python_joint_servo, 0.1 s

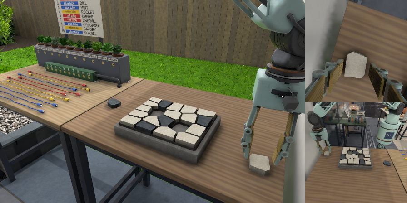R joints 57 64 64 1 53 -68, 568 -836 55, 0 2 -100, -18 98 2, 66. Torso joints 222. Camera -16 -826 472, 76 48 -44, 53 -85 -2
arm.servo_j([1.002, 1.112, 1.122, 0.010, 0.926, -1.188])
arm.gripper.move(0.066)
torso.move(0.222)

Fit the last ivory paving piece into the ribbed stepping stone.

arm.servo_j([0.999, 1.106, 1.140, -0.001, 0.898, -1.183])
